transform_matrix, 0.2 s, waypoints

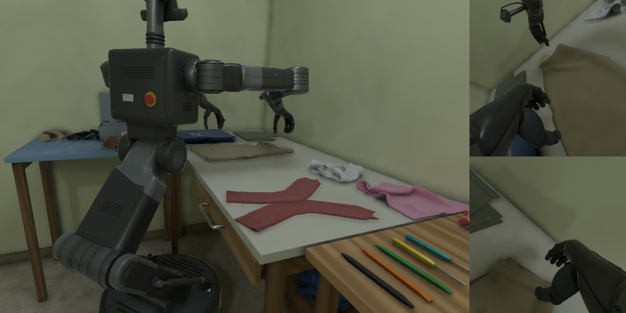R 614 -311 907, 5 6 -100, 84 -54 0, 57, tips 15 11 124, 21 82 126, 4 83 126, -12 83 122, -28 86 109. L 433 2 919, -2 -2 -100, -70 71 0, 57, tips 15 -10 124, 21 -83 125, 4 -83 125, -13 -83 121, -28 -85 109. Base. Camera -771 -694 1139, 87 41 -26, 43 -90 4
right matrix: 0.537 0.842 0.046 0.614 0.840 -0.539 0.064 -0.311 0.078 0.004 -0.997 0.907; gripper: 0.057; thumb: 0.015 0.011 0.124; index: 0.021 0.082 0.126; middle: 0.004 0.083 0.126; ring: -0.012 0.083 0.122; little: -0.028 0.086 0.109
left matrix: -0.713 -0.701 -0.021 0.433 -0.701 0.713 -0.024 0.002 0.032 -0.002 -0.999 0.919; gripper: 0.057; thumb: 0.015 -0.010 0.124; index: 0.021 -0.083 0.125; middle: 0.004 -0.083 0.125; ring: -0.013 -0.083 0.121; little: -0.028 -0.085 0.109
base: 0.000 0.000 0.000

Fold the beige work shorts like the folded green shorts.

right matrix: 0.507 0.860 0.051 0.602 0.855 -0.510 0.092 -0.325 0.105 -0.003 -0.995 0.911; thumb: 0.015 0.010 0.124; index: 0.021 0.083 0.126
left matrix: -0.711 -0.702 -0.050 0.454 -0.700 0.712 -0.055 -0.017 0.074 -0.004 -0.997 0.925; gripper: 0.058; ring: -0.013 -0.084 0.121
